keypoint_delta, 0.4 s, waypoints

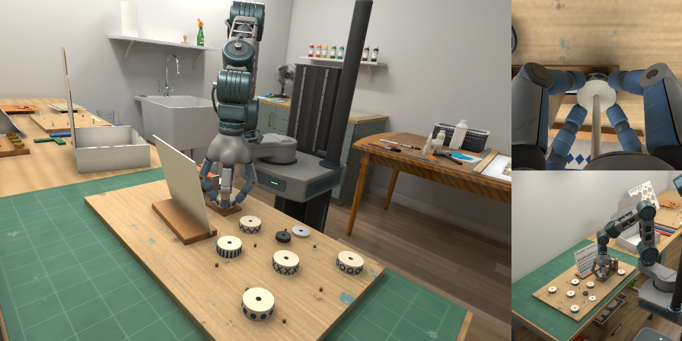R -42 317 666, 0 100 0, 1 0 -100, 43, tips 0 -31 157, 31 0 157, 0 31 158, -31 0 157. Base. Camera 374, 3 34 94, 100 -10 0

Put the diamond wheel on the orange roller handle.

R500458500500500529500500471t500482500i518500499m500517499r483500499 B500500500
